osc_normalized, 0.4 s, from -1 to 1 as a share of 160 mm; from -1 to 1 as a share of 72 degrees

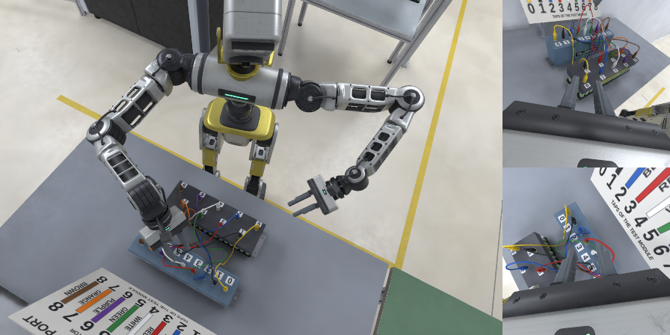R 580 -55 253, 38 42 -82, 80 -59 7, 33. L 380 248 233, 47 -75 -47, -85 -53 0, 26. Base. Camera 717 92 1102, -46 0 -89, -19 98 9

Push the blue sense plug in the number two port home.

[0.198, 0.355, -0.121, -0.101, 0.117, 0.113, 0.40, 0.000, 0.000, 0.000, 0.000, 0.000, 0.000, 0.53, 0.000, 0.000, 0.000]
